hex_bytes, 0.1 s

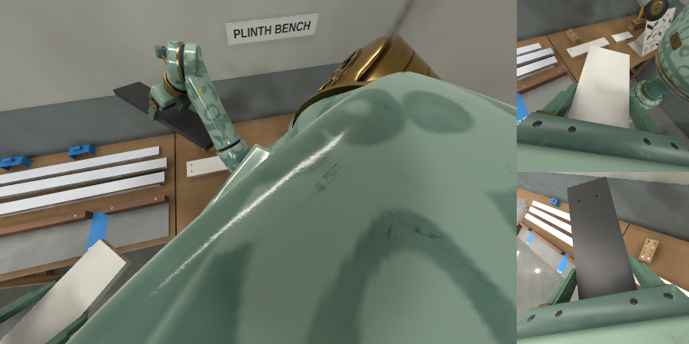R -282 388 415, -61 77 18, 55 25 80, 90. L -375 412 -79, 40 64 65, 85 0 -53, 90. Base. Head -58 63. Camera 800, 0 89 45, 100 0 0

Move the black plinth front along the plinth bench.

79282981D76A8288AB474800800800800800800471800800800800800
